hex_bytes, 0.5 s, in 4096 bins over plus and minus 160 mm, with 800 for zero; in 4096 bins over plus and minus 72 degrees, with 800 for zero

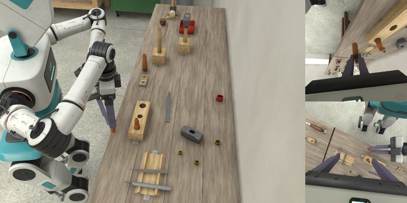R -155 727 710, 0 100 0, -14 0 99, 128. L -188 899 813, 36 67 -66, 88 -1 47, 16. Base. Camera 1813, 0 69 72, 100 0 0

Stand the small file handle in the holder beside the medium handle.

7F58107FF80080080000080680A7F8800800800EB09D6835957
